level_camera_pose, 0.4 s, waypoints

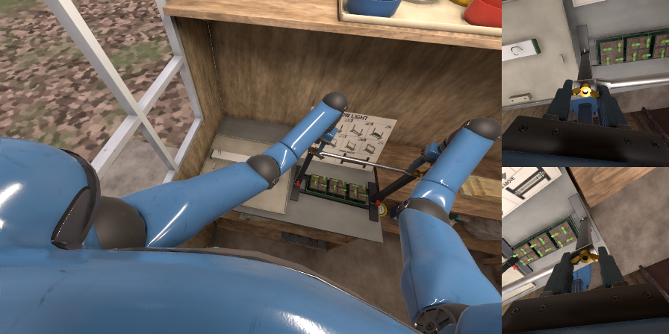R 640 624 357, 1 100 0, 85 0 -53, 41. L 258 624 467, 0 100 0, 83 0 -56, 41. Base. Camera 952, 0 86 51, 100 0 0
R660656339501600500585500447041 L564656367500600500583500444041 B500500500

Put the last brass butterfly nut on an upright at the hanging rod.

R660656339500600500585500447052 L565656367500600500583500444052
